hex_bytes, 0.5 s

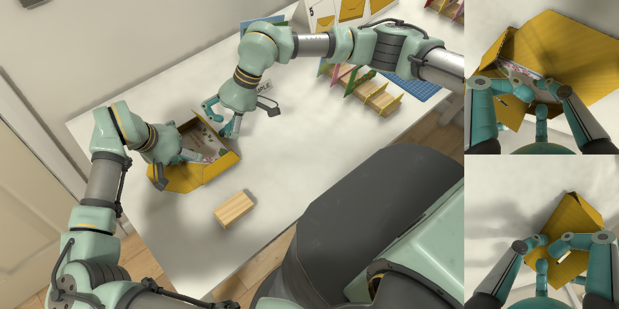R -27 674 500, -35 90 -26, -71 -44 -55, 12, tips 0 4 144, 16 10 108, -17 10 108. L -118 680 435, 38 88 30, -70 48 -53, 10, tips 0 -1 145, 17 -9 108, -17 -10 108. Base. Camera 1496, -1 84 54, 100 1 0

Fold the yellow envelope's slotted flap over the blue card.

7FF8B66D4800800800EE28007C481A8008008008008008007FA80A800800800800C298007F2807800800800800800800800802803
